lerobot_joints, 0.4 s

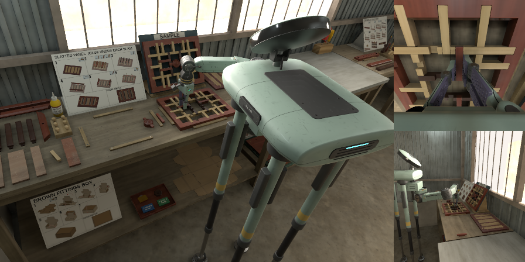R joints 40 103 -83 119 -75 90 -20, 609 155 27, 0 0 -100, 98 19 0, 13. Torso joints 579. Base. Camera -547 612 861, 70 -34 -63, -35 -93 11
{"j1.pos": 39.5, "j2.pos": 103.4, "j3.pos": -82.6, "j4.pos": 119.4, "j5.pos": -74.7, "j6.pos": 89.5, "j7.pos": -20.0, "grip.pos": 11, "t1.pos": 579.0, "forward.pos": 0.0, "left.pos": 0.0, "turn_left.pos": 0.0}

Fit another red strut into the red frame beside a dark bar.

{"j1.pos": 39.5, "j2.pos": 103.3, "j3.pos": -82.7, "j4.pos": 119.5, "j5.pos": -74.8, "j6.pos": 89.5, "j7.pos": -20.0, "grip.pos": 23, "t1.pos": 579.0, "forward.pos": -0.1, "left.pos": 0.0, "turn_left.pos": 0.0}
